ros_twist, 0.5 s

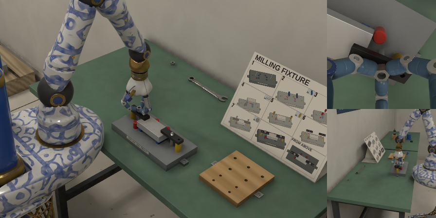R 369 -41 83, 0 0 -100, 8 100 0, 13, tips 0 -14 131, 13 7 131, -12 7 131. Base. Camera -596 -1168 1196, 56 58 -60, 74 -67 4

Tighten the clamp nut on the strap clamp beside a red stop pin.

twist: {linear: {x: 0.000, y: 0.000, z: 0.000}, angular: {x: 0.01, y: 0.01, z: -2.22}}
gripper: {position: 0.000}
thumb: {thumb_x: 0.000, thumb_y: 0.000, thumb_z: 0.000}
index: {index_x: 0.000, index_y: 0.000, index_z: 0.000}
middle: {middle_x: 0.000, middle_y: 0.000, middle_z: 0.000}
cmd_vel: {linear: {x: 0.000, y: 0.000}, angular: {z: 0.000}}
